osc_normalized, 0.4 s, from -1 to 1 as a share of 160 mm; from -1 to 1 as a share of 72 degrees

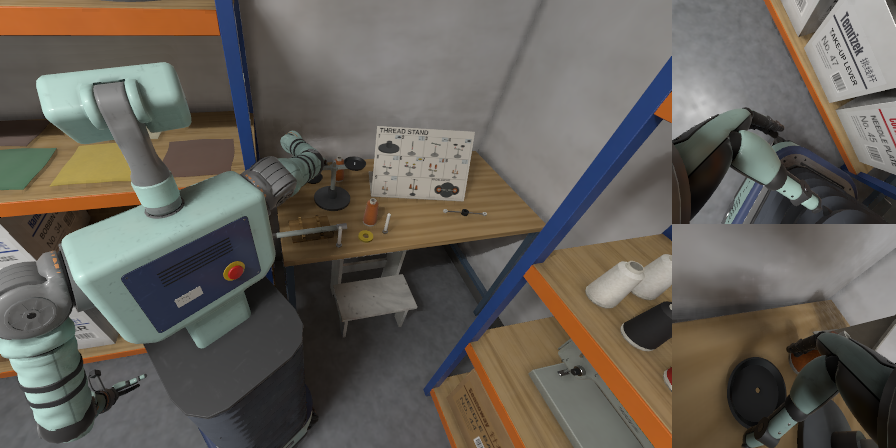R 440 -692 812, 0 -3 -100, -23 -97 3, 81, tips 13 -19 98, 17 95 102, 3 99 101. L 195 261 505, 6 -90 -43, -42 -42 81, 81, tips 13 10 103, 18 -89 104, 3 -89 105. Base. Camera -487 74 1657, 50 -51 -70, -67 -74 6

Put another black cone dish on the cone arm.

[0.002, 0.001, -0.185, -0.002, 0.008, 0.000, -1.00, 0.000, 0.000, 0.000, 0.000, 0.000, 0.000, 0.000, 0.000, 0.000, 0.000, 0.000, 0.000, 0.000, 0.000, 0.000, -1.00, 0.000, 0.000, 0.000, 0.000, 0.000, 0.000, 0.000, 0.000, 0.000, 0.000, 0.000, 0.000]
